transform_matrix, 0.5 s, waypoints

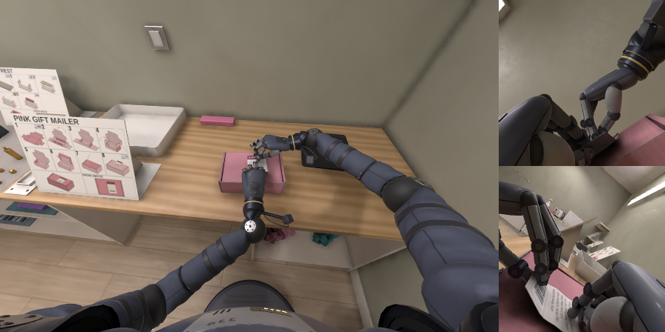R 596 -37 887, 2 59 -81, 1 81 59, 0, tips 14 58 116, 23 45 123, 2 48 123, -12 51 121, -28 89 109. L 523 -34 897, 87 -3 -50, -50 2 -87, 0, tips 15 -41 123, 19 -52 125, 4 -52 124, -12 -48 121, -28 -50 109. Base. Head 0 49. Camera 126 0 1373, 66 0 -75, 0 -100 0
right matrix: -1.000 0.015 0.016 0.596 0.021 0.810 0.586 -0.037 -0.005 0.586 -0.810 0.887; gripper: 0.000; thumb: 0.014 0.058 0.116; index: 0.023 0.045 0.123; middle: 0.002 0.048 0.123; ring: -0.012 0.051 0.121; little: -0.028 0.089 0.109
left matrix: -0.038 -0.498 0.866 0.523 -0.999 0.021 -0.032 -0.034 -0.002 -0.867 -0.498 0.897; gripper: 0.000; thumb: 0.015 -0.041 0.123; index: 0.019 -0.052 0.125; middle: 0.004 -0.052 0.124; ring: -0.012 -0.048 0.121; little: -0.028 -0.050 0.109
base: 0.000 0.000 0.000
head: -0.001 0.849

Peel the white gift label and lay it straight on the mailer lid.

right matrix: -1.000 0.019 0.011 0.597 0.022 0.821 0.571 -0.039 0.002 0.571 -0.821 0.877; thumb: 0.016 0.049 0.121; index: 0.021 0.042 0.123; middle: 0.004 0.046 0.124; ring: -0.012 0.047 0.121; little: -0.027 0.089 0.109
left matrix: -0.038 -0.500 0.865 0.524 -0.999 0.021 -0.032 -0.035 -0.002 -0.866 -0.500 0.898; thumb: 0.015 -0.039 0.123; index: 0.019 -0.053 0.125; middle: 0.003 -0.054 0.124; ring: -0.012 -0.050 0.121; little: -0.028 -0.052 0.109
